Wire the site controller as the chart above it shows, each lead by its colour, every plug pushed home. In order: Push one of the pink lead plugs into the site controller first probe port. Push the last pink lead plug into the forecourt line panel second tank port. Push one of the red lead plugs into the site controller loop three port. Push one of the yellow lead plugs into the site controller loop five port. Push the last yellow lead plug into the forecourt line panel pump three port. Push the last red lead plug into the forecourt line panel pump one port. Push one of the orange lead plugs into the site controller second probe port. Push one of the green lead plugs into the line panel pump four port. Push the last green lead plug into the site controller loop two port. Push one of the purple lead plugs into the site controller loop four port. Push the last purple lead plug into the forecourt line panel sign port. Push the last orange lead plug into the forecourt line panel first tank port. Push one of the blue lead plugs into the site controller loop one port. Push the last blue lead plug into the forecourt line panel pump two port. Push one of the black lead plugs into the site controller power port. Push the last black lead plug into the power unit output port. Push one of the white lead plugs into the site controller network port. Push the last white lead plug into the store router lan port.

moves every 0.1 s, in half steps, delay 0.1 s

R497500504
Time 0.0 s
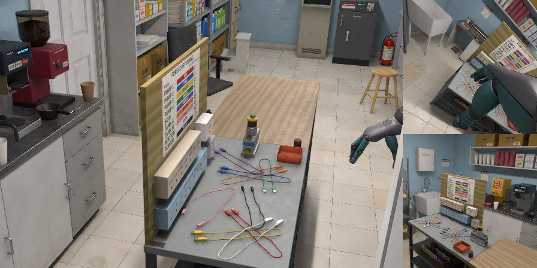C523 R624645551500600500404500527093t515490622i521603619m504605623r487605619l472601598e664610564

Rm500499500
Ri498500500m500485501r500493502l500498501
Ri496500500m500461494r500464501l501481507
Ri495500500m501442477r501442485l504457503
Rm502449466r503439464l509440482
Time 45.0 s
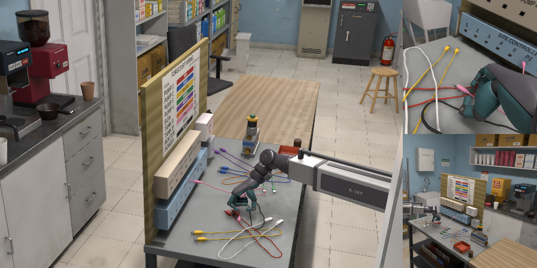C523 R545746642505594467400507506011t518527604i517568605m506536586r491531579l482532570e589696644

hold
hold
R489508485500510500500t499503500i500497499
R481516472500520500500t500504499i501495498m500500499r500500498l501500499
R485520476500518500500t500501501i500499500m500500501r500500499l501500500
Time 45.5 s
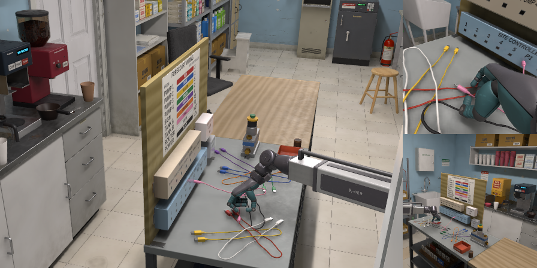C523 R543748640503594467401507512009t517528604i518567605m506536586r491531579l482532570e588698639

R490520488500512500500t500501500i500498500m500500501
R495518497500506500500t500506498i501493497m500499497r500499497l501500498
R498514500t500499500i500499500m500501500r500499500l500501501
R500512500t500499501i500502501m500501501r500500501
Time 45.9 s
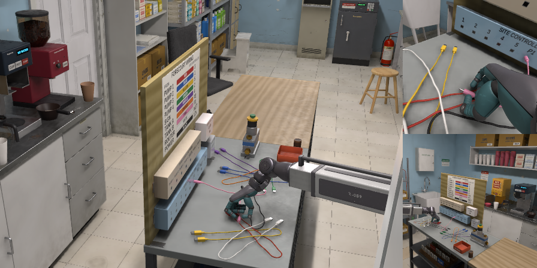C523 R541752637500594466402507520002t518532603i519562603m506535585r491531577l482532569e588701637

R500512500t500499501i500500501m500501502r500500501
R500508502t500504501i501496500l500500501
R500504502t500505500
Rt500504500i500496499
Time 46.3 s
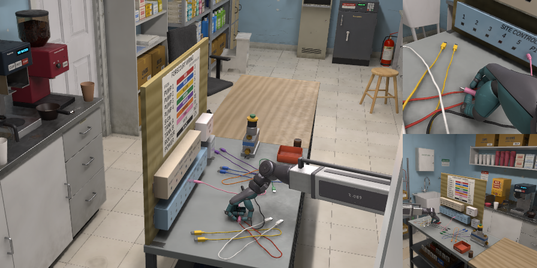C523 R542754637500594467402507519002t518532604i519561604m506536587r491531579l482532570e588702637

Rt500503500
Rt500499500i500499500
Rt501505496i502493496m500499498r500500497l501500499
Rt502512492i503487491m500498496r500499496l501499496
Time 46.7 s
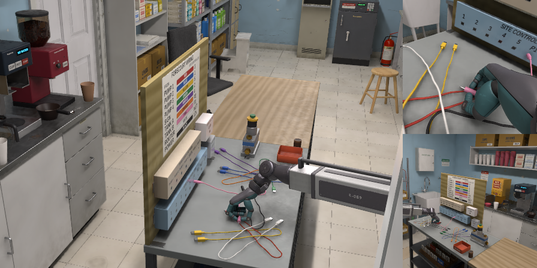C523 R542754637500594467402507519000t517534604i519559604m506536587r491531578l482532570e588702637

Rt502517489i503484488m500498496r500499496l502499496
R500496500i503486490m500498496r500499496l502499496
R500490500t502519489i504485490m500498496r500499496l502500496
R498486502i503485490m500499496r500499496l501499496
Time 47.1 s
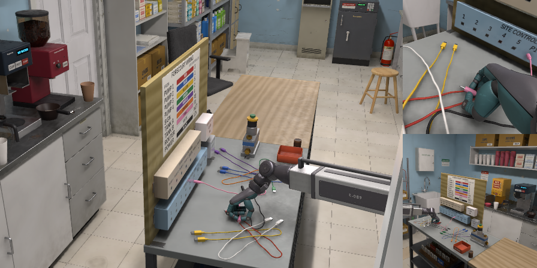C523 R542753637500594467402507519000t518536604i519556602m506534582r492530574l483531565e589701636

R498482502t502518488m500499496r500499496l501499496
R498476500t502518487m500499496r500499496l501499496
R500470500i503485490m500499496r500499496
R500462502m500499496r500499496l500500498
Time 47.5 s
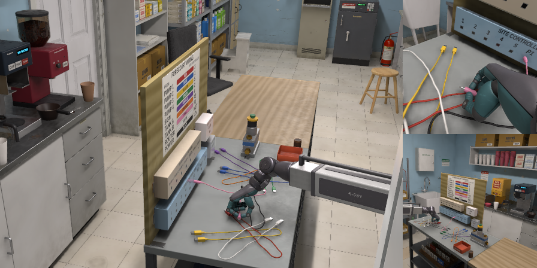C523 R542748637500594467402507519000t517537605i520556602m507533577r492529570l484530560e589697636

R500460502m500499496r500499496
R498474500
Rt503518486i503485490m500500497r500500497l500501499
hold
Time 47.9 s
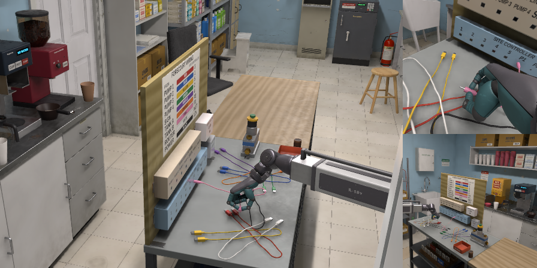C523 R542742637500594467402507519000t517537605i520556602m507532573r492528567l483530558e589692636

hold
Rt502518485m500501498r500501498
R497498504500504500500
R492490521500516500500
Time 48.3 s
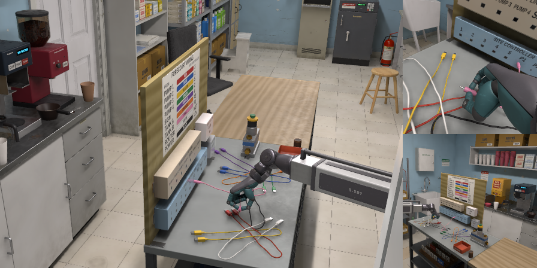C523 R542742637500594467402507520000t518537605i519556603m507532570r492528565l483531557e589692636

R486480536498530502500
R485476544496536501500
R483476543496536501500
R483476543498536502500
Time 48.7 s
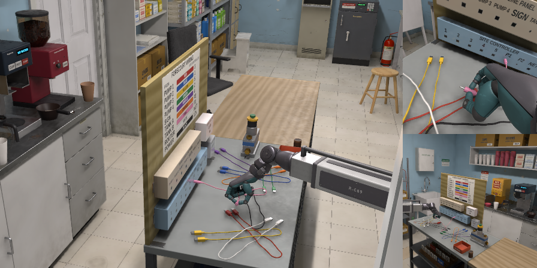C523 R539737645492593465409507541000t517537605i519556603m507533570r492529565l483531557e588689639

R483474541498536502500
R483474541498536502500
R483476543500536502500
R483476543499536504500
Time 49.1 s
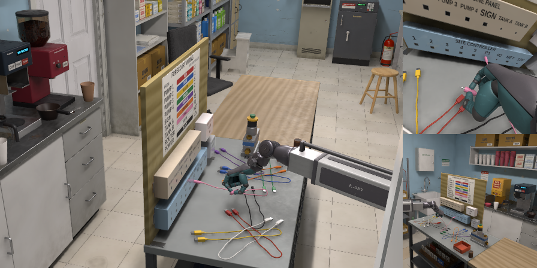C523 R535731655481592467424508564000t517537605i519556603m507533570r492529565l483531557e586684640

R483476541499538504500
R483476541498538502500t503518484i503485491r500500498
R483476541498536502500
R483474541499536504500
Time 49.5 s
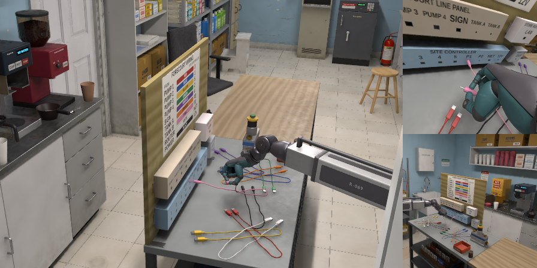C523 R531726664471591472445508583000t518537605i519556603m507533570r492529564l483531557e582680642

R483476541499536504500
R483476541499538504500
R483476541500538502500
R483474541500536502500
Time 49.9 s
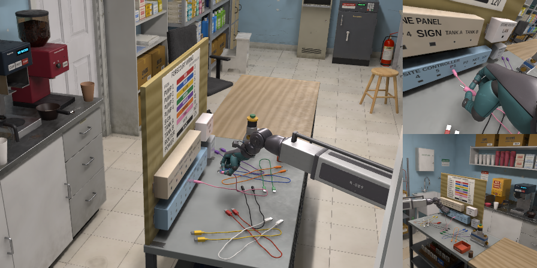C523 R527720674461590481470508595000t519538604i519557604m507533570r492529564l483531557e576676643

R482474539501536504500
R482476539501536504500
R481476541501538504500
R481476541502538502500
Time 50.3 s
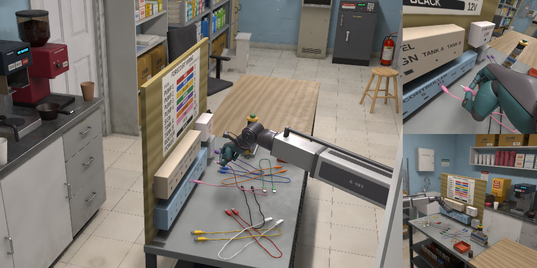C523 R523714683455589492497507600000t519538604i519557604m507533570r492529564l483531557e568672645

R479476541502536502500
R473480539499536504500
R470486535499534504500
R462494527502524502500
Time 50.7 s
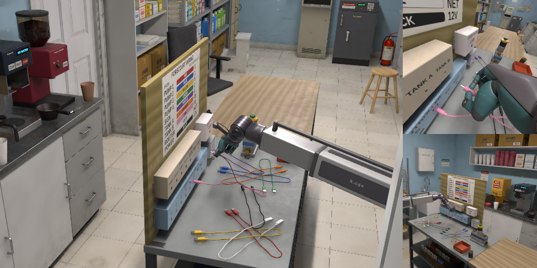C523 R518709693452588505525508597000t519538604i519557604m507533570r492529564l483531557e557668649

R457502518502512500500
R471504510
R487502503500502500500
hold
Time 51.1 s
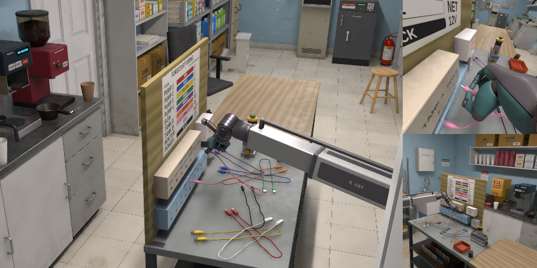C523 R511709696453587510533507594000t519538604i519557604m507533570r492529564l483531557e549668650

hold
hold
R498498502500494492500
R495496503497488485500
